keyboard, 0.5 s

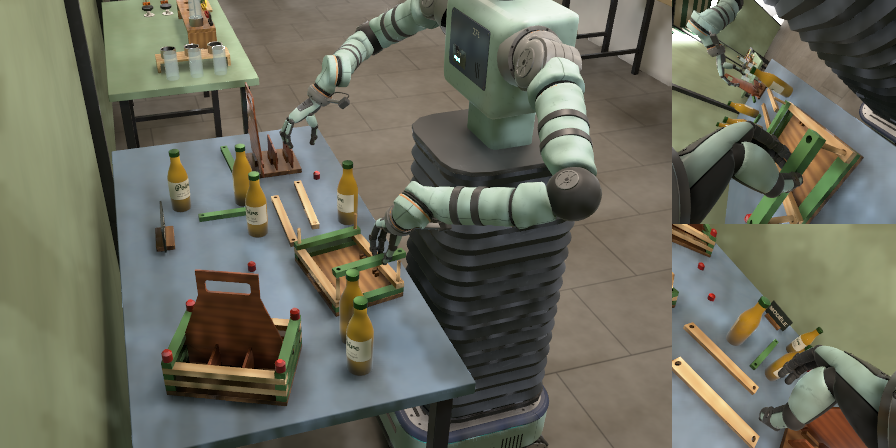R -95 846 1695, 0 100 0, -97 0 -26, 43, tips 13 12 104, 18 67 105, 3 67 105. L 90 900 1269, -18 98 -7, 40 0 -92, 15, tips 13 -25 104, 17 -52 106, 4 -52 105. Base. Camera 1019, 0 54 84, 100 1 0

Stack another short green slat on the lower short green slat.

L> f13 s1 e1 x14
